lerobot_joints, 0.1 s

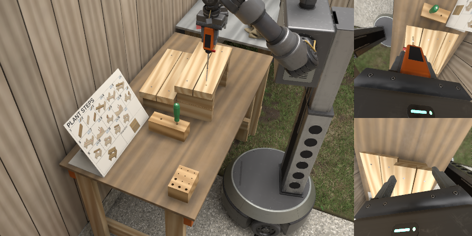R joints 122 42 -120 128 -70 13 69, 428 -291 313, 0 0 -100, -97 -23 0, 95. L joints 136 12 -108 113 -64 38 90, 423 76 459, 0 0 -100, 97 -23 0, 42. Torso joints 800. Base. Camera 318 1454 1338, 13 -70 -70, -98 -18 0
{"right_j1.pos": 121.7, "right_j2.pos": 42.2, "right_j3.pos": -120.5, "right_j4.pos": 128.0, "right_j5.pos": -69.8, "right_j6.pos": 13.3, "right_j7.pos": 68.7, "right_grip.pos": 86, "left_j1.pos": 136.2, "left_j2.pos": 12.1, "left_j3.pos": -108.3, "left_j4.pos": 113.4, "left_j5.pos": -63.9, "left_j6.pos": 38.3, "left_j7.pos": 89.7, "left_grip.pos": 38, "t1.pos": 799.8, "forward.pos": 0.0, "left.pos": 0.0, "turn_left.pos": 0.0}

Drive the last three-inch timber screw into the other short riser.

{"right_j1.pos": 121.8, "right_j2.pos": 42.4, "right_j3.pos": -120.5, "right_j4.pos": 128.2, "right_j5.pos": -69.7, "right_j6.pos": 13.2, "right_j7.pos": 68.7, "right_grip.pos": 86, "left_j1.pos": 135.4, "left_j2.pos": 12.0, "left_j3.pos": -108.1, "left_j4.pos": 114.1, "left_j5.pos": -63.6, "left_j6.pos": 37.0, "left_j7.pos": 90.6, "left_grip.pos": 23, "t1.pos": 800.0, "forward.pos": 0.0, "left.pos": 0.0, "turn_left.pos": 0.0}
